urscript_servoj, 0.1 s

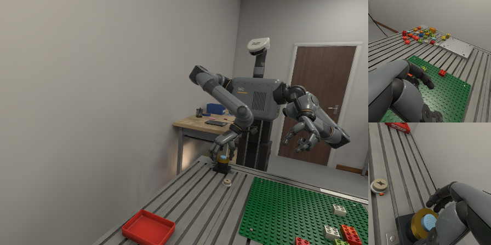R joints 100 27 -102 92 -109 83 -51, 494 18 62, -1 0 -100, 78 -63 -1, 67, tips 17 5 124, 27 88 125, 6 88 125, -13 40 66. L joints -3 48 -3 141 20 -85 109, 520 295 202, 51 -45 -73, -53 -84 14, 27, tips 16 -16 123, 26 -76 125, 6 -44 75, -13 -40 66. Torso joints 775. Base. Camera 1311 360 426, -79 -56 -23, -59 81 6
servoj([1.7436, 0.4629, -1.7836, 1.6135, -1.9067, 1.4521, -0.8959]) # right
rq_move(78) # right
set_thumb([0.017, 0.005, 0.124]) # right
set_index([0.027, 0.088, 0.125]) # right
set_middle([0.006, 0.088, 0.125]) # right
set_ring([-0.013, 0.040, 0.066]) # right
servoj([-0.0543, 0.8450, -0.0495, 2.4579, 0.3530, -1.4768, 1.9047]) # left
rq_move(183) # left
set_thumb([0.016, -0.016, 0.123]) # left
set_index([0.026, -0.076, 0.125]) # left
set_middle([0.006, -0.044, 0.075]) # left
set_ring([-0.013, -0.040, 0.066]) # left
set_torso([0.775])
set_base([0.000, 0.000, 0.0000])

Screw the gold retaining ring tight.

servoj([1.7713, 0.5963, -1.8181, 1.7846, -2.0559, 1.2101, -1.1799]) # right
set_middle([0.006, 0.089, 0.125]) # right
set_ring([-0.013, 0.040, 0.067]) # right
servoj([-0.0529, 0.8456, -0.0495, 2.4576, 0.3532, -1.4782, 1.9049]) # left
rq_move(182) # left
set_thumb([0.017, -0.016, 0.123]) # left
set_index([0.026, -0.077, 0.125]) # left
set_base([0.000, 0.000, -0.0002])
